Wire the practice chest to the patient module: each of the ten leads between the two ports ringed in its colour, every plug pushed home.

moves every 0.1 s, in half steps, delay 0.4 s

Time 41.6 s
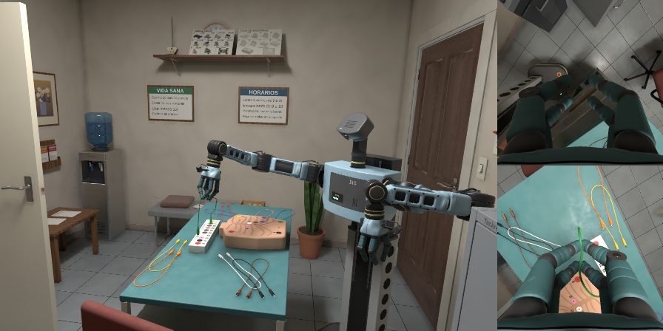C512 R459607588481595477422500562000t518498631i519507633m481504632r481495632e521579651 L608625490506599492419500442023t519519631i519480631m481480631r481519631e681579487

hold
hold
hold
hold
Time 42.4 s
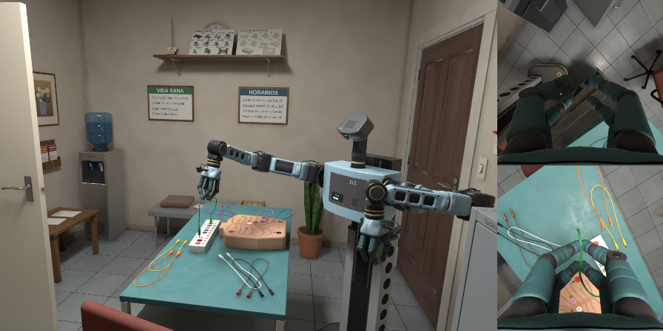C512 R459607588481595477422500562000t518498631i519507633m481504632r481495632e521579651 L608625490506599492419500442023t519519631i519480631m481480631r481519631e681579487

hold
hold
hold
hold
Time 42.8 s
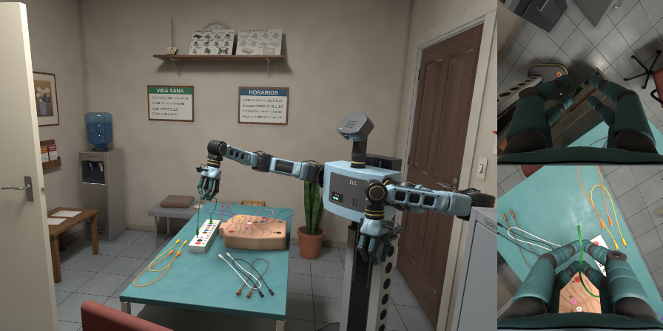C512 R459607588481595477422500562000t518498631i519507633m481504632r481495632e521579651 L608625490506599492419500442023t519519631i519480631m481480631r481519631e681579487

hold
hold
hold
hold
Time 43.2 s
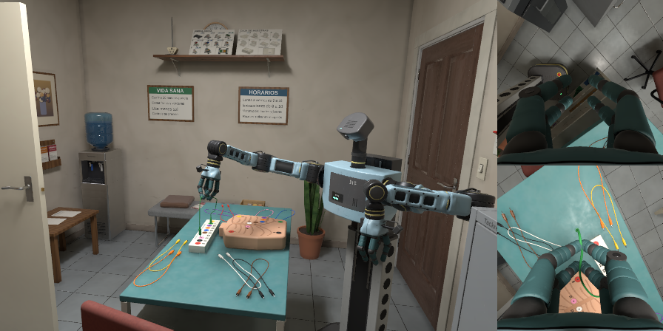C512 R459607588481595477422500562000t518498631i519507633m481504632r481495632e521579651 L608625490506599492419500442023t519519631i519480631m481480631r481519631e681579487

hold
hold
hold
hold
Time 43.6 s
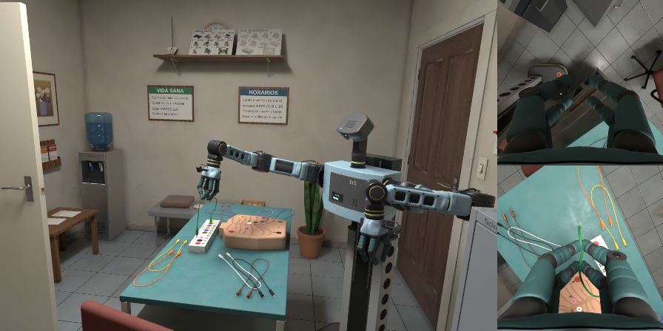C512 R459607588481595477422500562000t518498631i519507633m481504632r481495632e521579651 L608625490506599492419500442023t519519631i519480631m481480631r481519631e681579487

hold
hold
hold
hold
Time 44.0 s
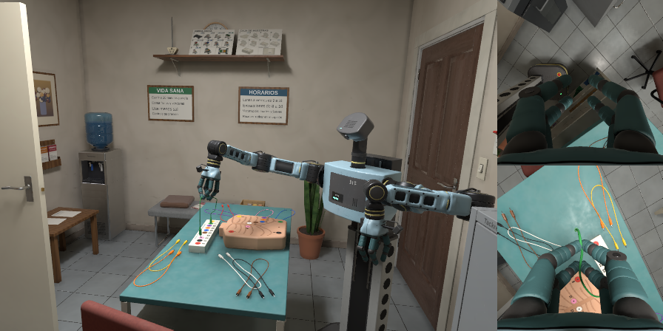C512 R459607588481595477422500562000t518498631i519507633m481504632r481495632e521579651 L608625490506599492419500442023t519519631i519480631m481480631r481519631e681579487

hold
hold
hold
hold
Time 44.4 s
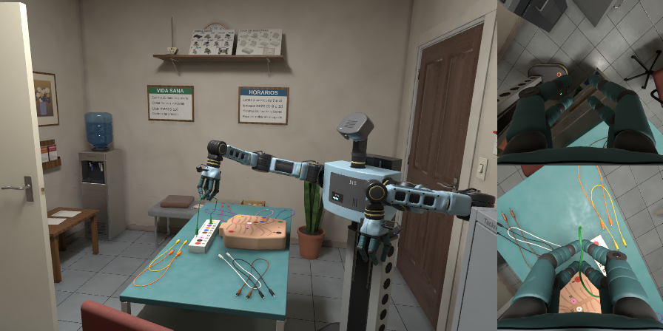C512 R459607588481595477422500562000t518498631i519507633m481504632r481495632e521579651 L608625490506599492419500442023t519519631i519480631m481480631r481519631e681579487

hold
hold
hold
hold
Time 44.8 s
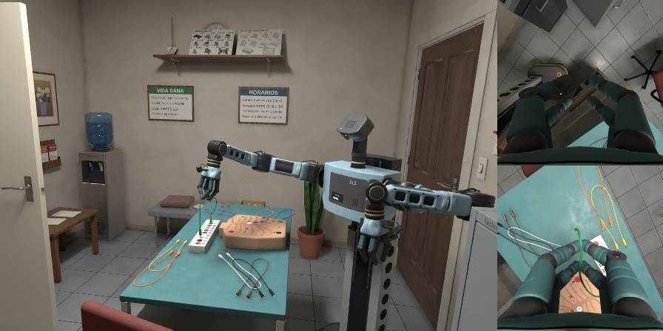C512 R459607588481595477422500562000t518498631i519507633m481504632r481495632e521579651 L608625490506599492419500442023t519519631i519480631m481480631r481519631e681579487

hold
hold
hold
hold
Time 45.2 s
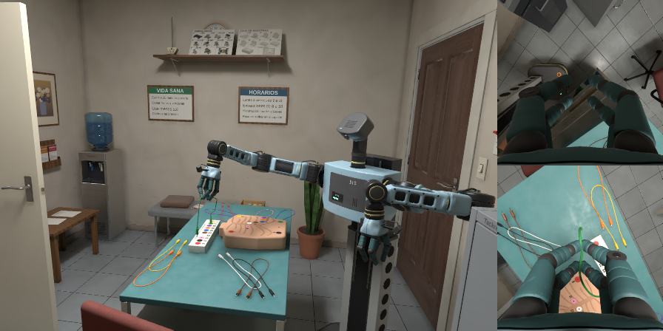C512 R459607588481595477422500562000t518498631i519507633m481504632r481495632e521579651 L608625490506599492419500442023t519519631i519480631m481480631r481519631e681579487

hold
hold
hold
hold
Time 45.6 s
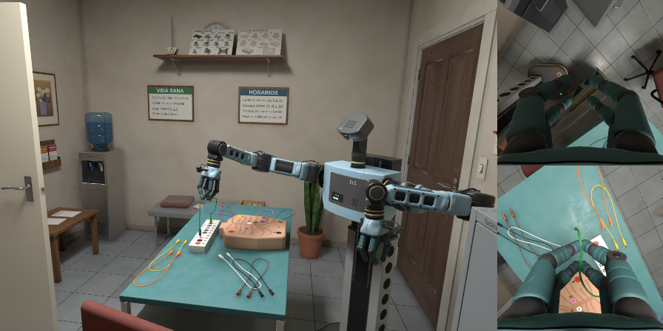C512 R459607588481595477422500562000t518498631i519507633m481504632r481495632e521579651 L608625490506599492419500442023t519519631i519480631m481480631r481519631e681579487

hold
R495506496
R484516489
R473528480498500501500
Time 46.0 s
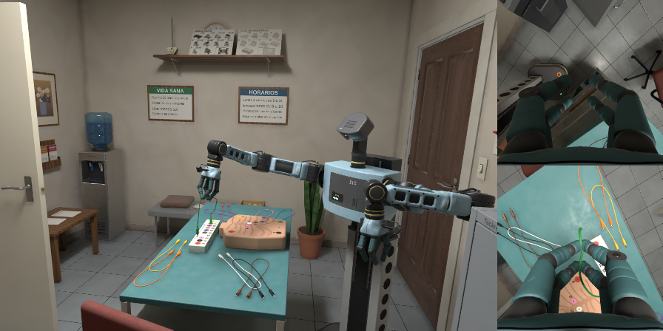C512 R459607588481595477422500562000t518498631i519507633m481504632r481495632e521579651 L608625490506599492419500442023t519519631i519480631m481480631r481519631e681579487

R465538473
R459550468497498502500
R459562468497498502500
R471574474495498504500
